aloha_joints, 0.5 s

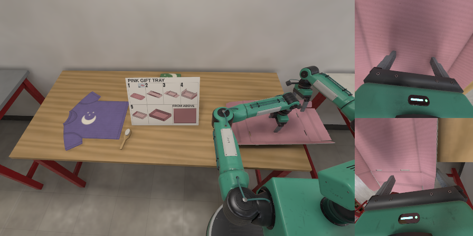R joints 87 23 -83 50 92 -110 -65, 717 -243 845, -34 -3 -94, 94 5 -35, 110. L joints 85 6 -87 80 84 -91 -13, 592 -78 815, 0 1 -100, -100 -5 0, 96. Torso joints 494. Base. Camera -63 437 1777, 58 6 -81, 5 -100 -4
[1.482, 0.104, -1.527, 1.402, 1.473, -1.596, -0.227, 0.87, 1.510, 0.397, -1.457, 0.870, 1.610, -1.924, -1.129, 1.00, 0.494, 0.000, 0.000, 0.000]

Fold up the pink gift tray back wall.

[1.460, 0.101, -1.543, 1.395, 1.456, -1.573, -0.217, 0.87, 1.512, 0.427, -1.459, 0.941, 1.625, -1.909, -1.088, 1.00, 0.497, 0.000, 0.000, 0.000]
